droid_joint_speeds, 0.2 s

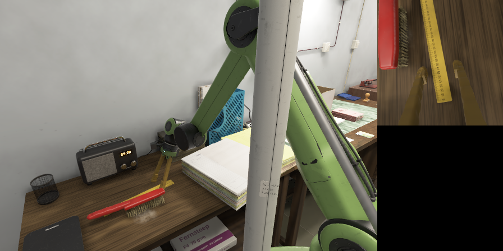R joints -52 37 144 26 89 -89, 376 600 26, -34 29 -90, 63 77 1, 56. Torso joints 166. Camera -346 244 632, 88 25 -40, 25 -97 -5

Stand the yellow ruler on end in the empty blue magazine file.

[0.00, 0.02, 0.06, 0.00, -0.01, 0.05, 0.41, 0.000]
